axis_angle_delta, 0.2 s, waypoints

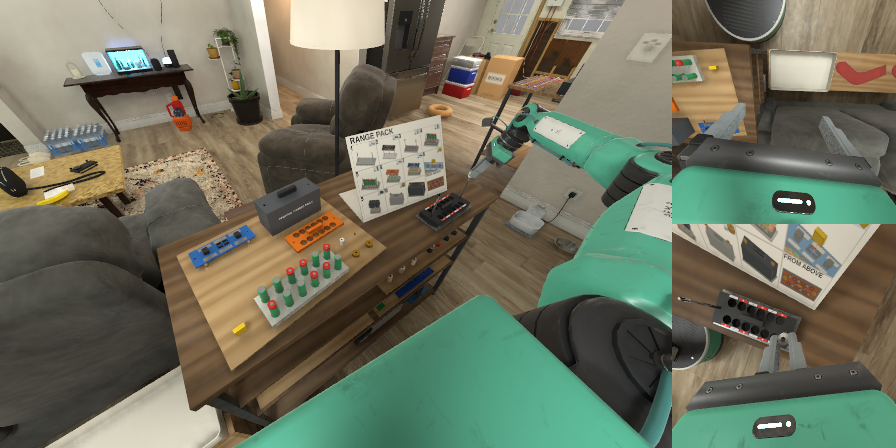R 523 -797 150, 29 24 -93, 62 -78 0, 14. L 405 349 366, 0 0 -100, 0 100 0, 110. Base. Head -28 45. Camera 126 -39 598, 63 -33 -71, -46 -89 0

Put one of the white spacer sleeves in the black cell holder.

right position: -0.1 0.0 -0.6; gripper: 0.7
left position: 0.0 0.0 0.0; rotation: -0.67 -0.75 0.01 0.1
head: 0.1 0.0
